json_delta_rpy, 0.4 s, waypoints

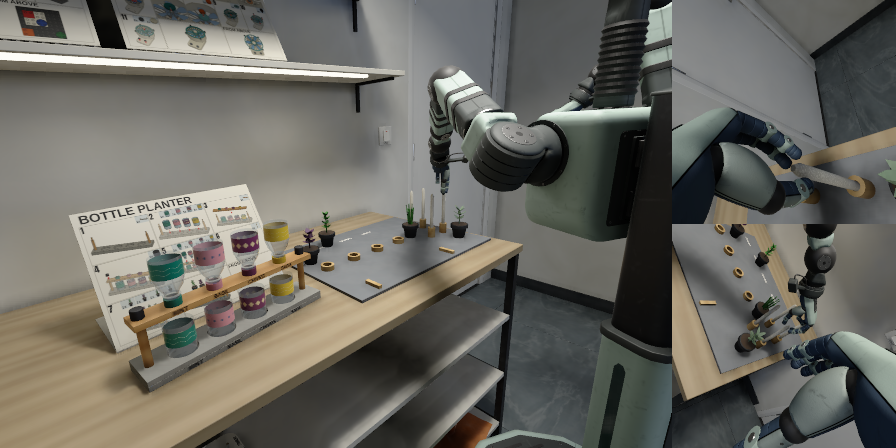R 389 -237 1132, 1 0 -100, 64 76 1, 81, tips 13 -10 103, 18 89 104, 3 90 105, -11 90 102. L 622 -14 966, 0 0 -100, -81 59 0, 18, tips 13 -22 104, 20 -52 106, 5 -54 106, -9 -34 56. Base. Camera -463 679 1218, 93 -24 -28, -27 -96 -5

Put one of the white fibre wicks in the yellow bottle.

{"right": {"position": {"x": -0.2, "y": 0.0, "z": 0.0}}, "left": {"position": {"x": -0.1, "y": -0.1, "z": -7.3}, "grip": 0.00, "thumb": {"thumb_x": 0.1, "thumb_y": -9.1, "thumb_z": 0.2}, "index": {"index_x": 0.1, "index_y": 10.0, "index_z": -0.4}, "middle": {"middle_x": 0.0, "middle_y": 9.8, "middle_z": -0.4}, "ring": {"ring_x": 0.7, "ring_y": 0.5, "ring_z": 0.1}}, "base": {"forward": 0.0, "left": 0.2, "turn_left": 0.0}}
